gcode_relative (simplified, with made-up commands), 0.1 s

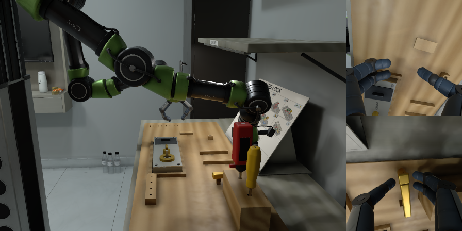R 711 -243 60, 1 -17 -98, 7 -98 18, 34, tips 0 -26 145, 12 25 147, -12 25 147. L 518 186 93, 0 0 -100, 99 16 0, 46, tips 0 32 129, 12 -31 131, -12 -31 131. Base. Camera 439 -1056 465, 5 96 -27, 100 -5 0

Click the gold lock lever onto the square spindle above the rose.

T1 G91 G1 X0.3 Y0.0 Z-0.8 A0.0 B0.0 C0.0 S33.6
T2 G91 G1 X0.0 Y0.0 Z0.0 A0.0 B0.0 C0.0 S46.3
